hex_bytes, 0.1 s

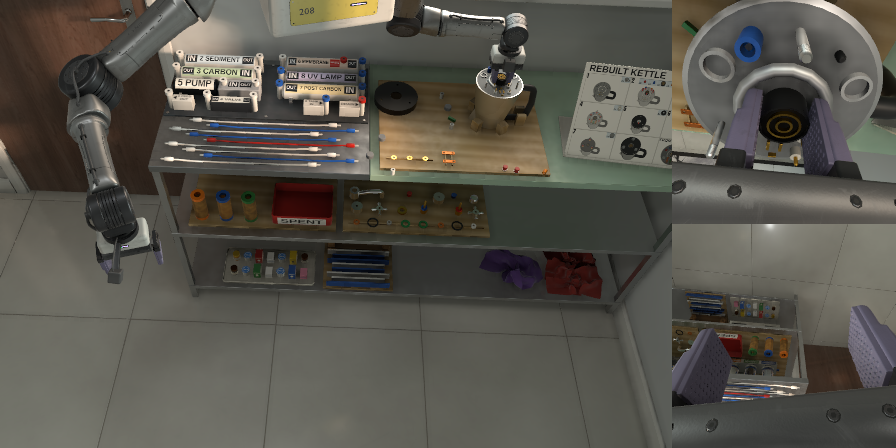R -399 1091 708, 0 100 0, -97 0 -26, 94. L 551 1262 1520, 1 100 0, 100 -1 -3, 34. Base. Camera 1456, 2 80 59, 100 -2 0

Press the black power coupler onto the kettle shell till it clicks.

800800800800800800000800801806800800800B41800800800
